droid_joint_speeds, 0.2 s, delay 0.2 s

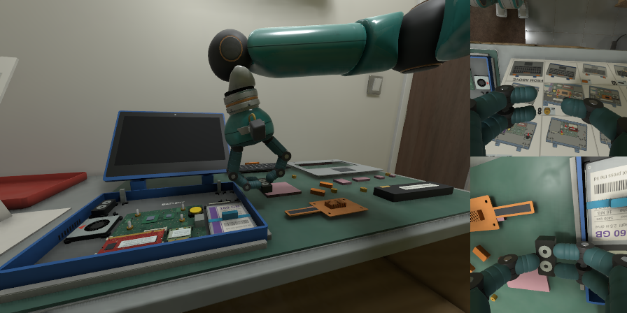R joints 108 54 -76 109 89 -101 -5, 462 -153 52, 0 -28 -96, 11 95 -28, 14, tips 0 -18 131, 12 13 130, -12 13 130. L joints 108 104 -52 119 118 -108 -42, 371 342 247, 0 1 -100, 1 100 1, 24, tips 0 22 129, 12 -20 131, -12 -20 130. Torso joints 400. Base. Camera 188 -23 163, 95 -25 -18, -25 -97 0

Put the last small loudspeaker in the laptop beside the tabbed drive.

[0.16, -0.36, -0.33, -0.51, 0.04, 0.18, -0.28, 1.00, 0.000, 0.000, 0.000, 0.000, 0.000, 0.000, 0.000, 0.000, 0.000, -0.02, -0.01, -0.02, 0.01, -0.01, 0.03, 0.00, 0.81, 0.000, 0.000, 0.000, 0.000, 0.000, 0.000, 0.000, 0.000, 0.000, 0.008, 0.000, 0.000, 0.00]
